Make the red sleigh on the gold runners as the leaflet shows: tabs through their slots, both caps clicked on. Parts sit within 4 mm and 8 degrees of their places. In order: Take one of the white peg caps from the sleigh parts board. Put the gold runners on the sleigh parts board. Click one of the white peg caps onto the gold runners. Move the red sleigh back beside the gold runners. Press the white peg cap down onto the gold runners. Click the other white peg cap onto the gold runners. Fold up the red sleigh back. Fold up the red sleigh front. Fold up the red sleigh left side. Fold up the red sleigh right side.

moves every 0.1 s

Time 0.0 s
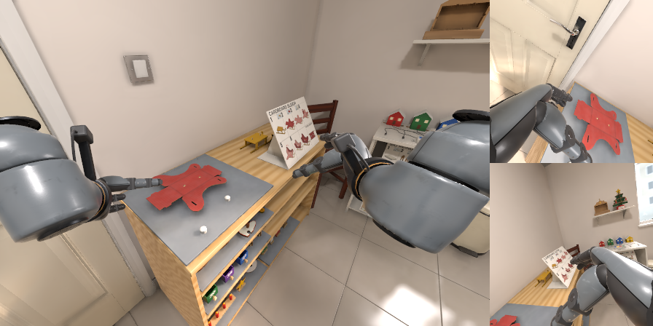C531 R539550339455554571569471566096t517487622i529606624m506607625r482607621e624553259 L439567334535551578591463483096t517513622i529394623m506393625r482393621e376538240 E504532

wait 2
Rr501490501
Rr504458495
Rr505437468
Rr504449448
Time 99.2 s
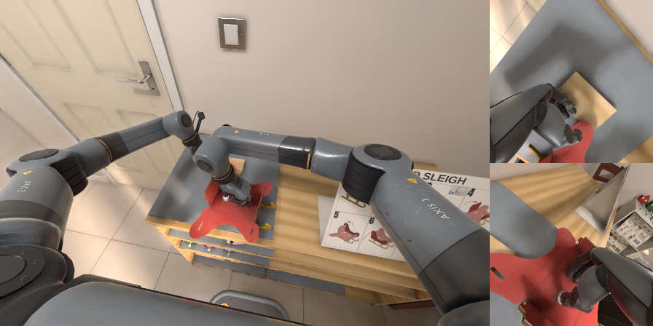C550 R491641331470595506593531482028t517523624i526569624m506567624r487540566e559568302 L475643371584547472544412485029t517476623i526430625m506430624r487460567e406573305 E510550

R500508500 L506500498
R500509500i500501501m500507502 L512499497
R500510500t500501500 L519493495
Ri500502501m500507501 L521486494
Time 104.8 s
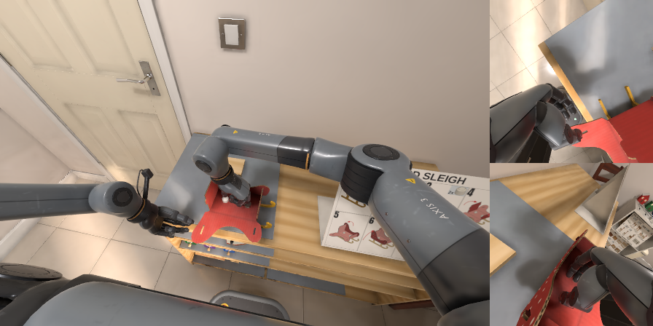C550 R490641331470595506593531482029t517524624i526569625m506570625r487540566e559568302 L456641308588547495547412496029t517476623i526430625m506430624r487460567e378537265 E510550

L499507487
Ri501509501 L500504495
L500503499
Rt499504500 L500502500
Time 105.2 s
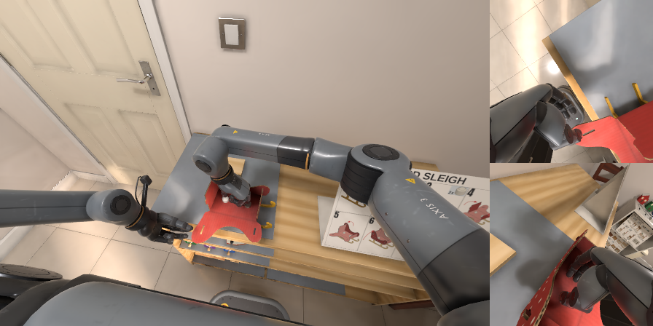C550 R490641331470595506593531482029t517524623i526569624m506570625r487540566e559568302 L455643304588547495547412496029t517476623i526430625m506430624r487460567e378536264 E510550

hold
Ri501509502
hold
Rm500504501 L502500502
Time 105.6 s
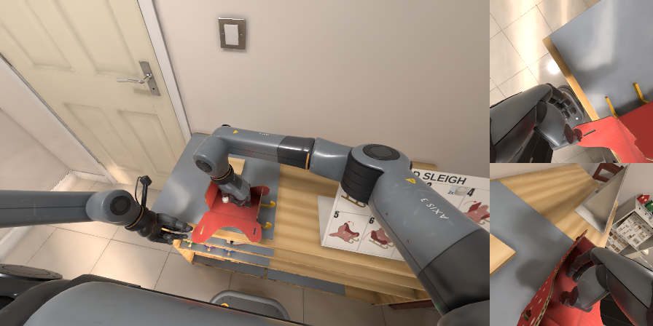C550 R490641331469595506593531482029t517524624i526569625m506570625r487540566e559568302 L455643303588547495547412497029t517476623i526430625m506430624r487460567e378536264 E510550

L507500500
Rt499504499 L513500498
L521496497
Ri501510501 L526490496
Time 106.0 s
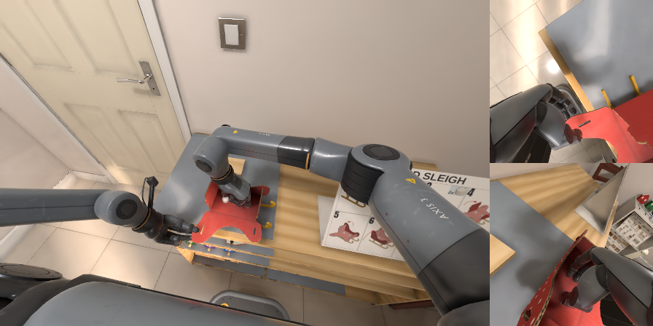C550 R490641331470595506593531482029t517524624i526569625m506570625r487540566e559568302 L462641302588547495547412496029t517476623i526430625m506430624r487460567e378539265 E510550

L519478499499501500500
L509468505
L505464513
L506466519i500504499
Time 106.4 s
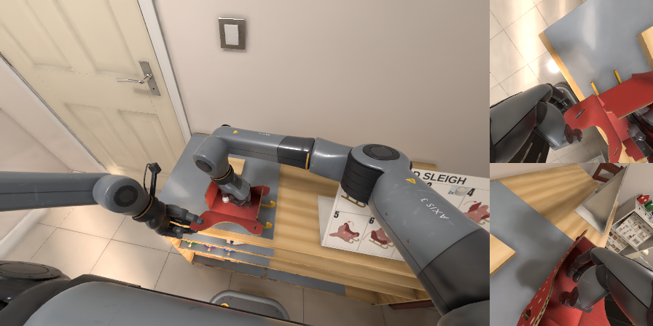C550 R490641331470595506593531482029t517524624i526570624m506570625r487540566e559568302 L466628304588547494547412497032t517476623i526426625m506430624r487460567e379532264 E510550

L506471523i499506499
L506477524i499507499
Rm500504501 L506486522i499507499
L505493518
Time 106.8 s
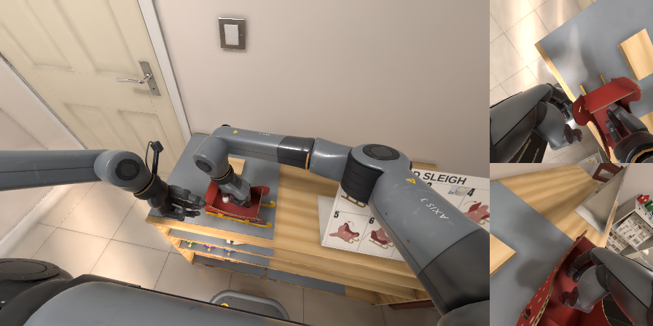C550 R490641332470595506593531482029t516524624i526570624m506570625r487540566e559568302 L468620313588547493547412497029t517476623i526430625m506430624r487460567e380531265 E510550

L504496515i500505499
Rm500503501 L504498514
Rt500503499i501510502 L504498514
L504498514
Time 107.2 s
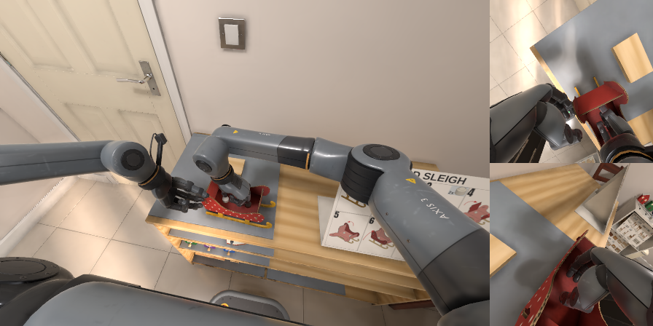C550 R490641332470595506593531482029t516524624i526569624m506570625r487540566e559568302 L469619317588547493547412497028t517476623i525432624m506430624r487460567e379535268 E510550

L503498513i500502499
L503498512i500501499
Rt500504500 L503499509
R502511498m500504501 Li500500501
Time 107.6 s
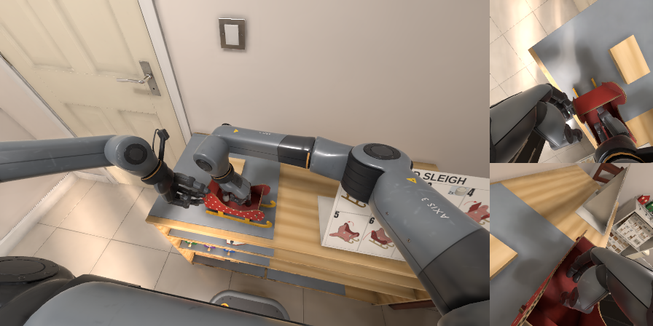C550 R491640332470595507593531482029t517524623i526569625m506569625r487540566e559567302 L470618320588547493547412497028t517476623i525433624m506430624r487460567e379538269 E510550

L501501502i500499501
Ri501511501 L499502499
Rm500505501 L497503494i500499500
L495503490i500499500
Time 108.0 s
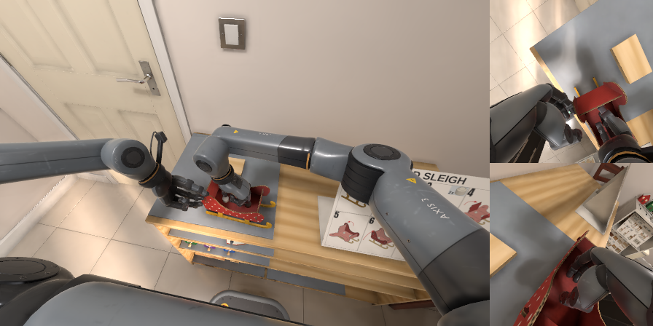C550 R491641332469595506593531482028t517524624i526569625m506569625r487540566e559568302 L469618318588547494547412497029t517476623i526431625m506430624r487460567e379536268 E510550

L496503491
L497503493500500500500i500499500
Rt500503499 L498502496
L499502498
